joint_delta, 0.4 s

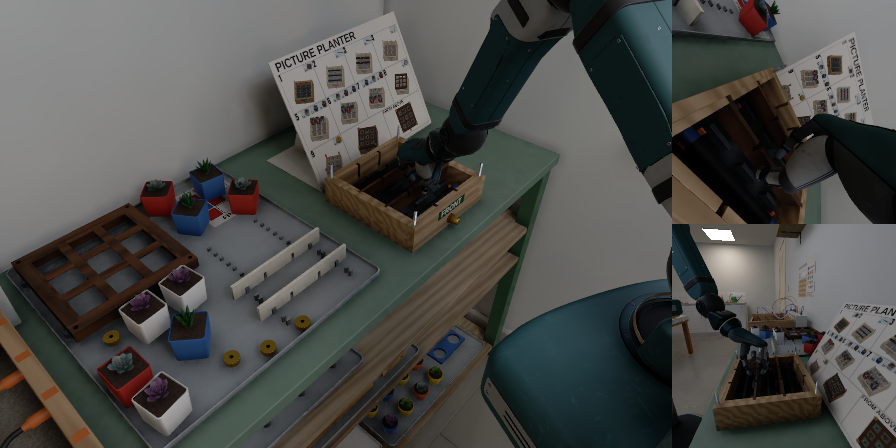R joints 1 51 104 -20 -33, 671 -18 73, 21 -33 -92, 91 41 6, 15, tips 32 24 125, 20 64 126, 6 45 62. Torso joints 701. Base. Camera -133 456 730, 72 -26 -65, -34 -94 -1

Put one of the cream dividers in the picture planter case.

R455435500646739501t512500498i500501500m500500500
